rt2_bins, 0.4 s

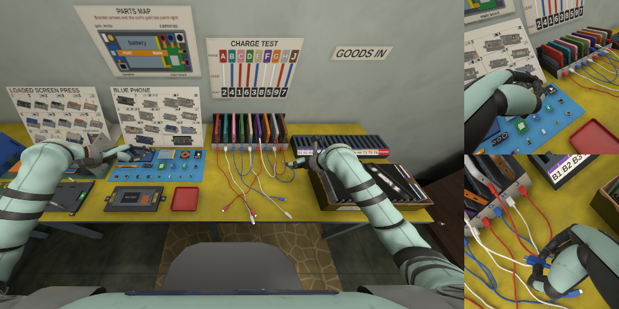R 451 -219 917, 16 86 -48, 40 -51 -77, 2, tips 15 29 90, 15 50 92, 6 38 53. L 395 300 1010, -12 -56 -82, -98 20 0, 0, tips 28 -66 79, 24 -92 102, 5 -34 54. Base. Head 0 49. Camera 98 0 1442, 62 0 -79, 0 -100 0

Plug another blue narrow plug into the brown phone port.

0 158 117 123 167 147 90 255 129 130 126 129 126 126 128 128 128 128 128 128 128 128 128 255 128 128 128 128 128 128 128 128 128 128 128 128 128 128
